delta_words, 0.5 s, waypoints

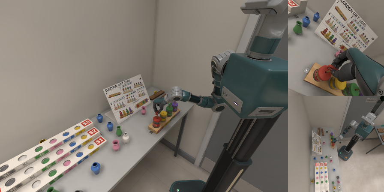R 117 613 784, -2 100 4, -75 -4 66, 2, tips 15 38 124, 24 55 125, 7 54 125, -10 43 56, -22 42 51. Base. Camera 780, 2 53 85, 100 -3 0

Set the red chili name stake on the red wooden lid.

R left 1 down 6 away 1 tipaway 0 close 2t502519493i498491496m499490495r500500500l501500500 B500500500
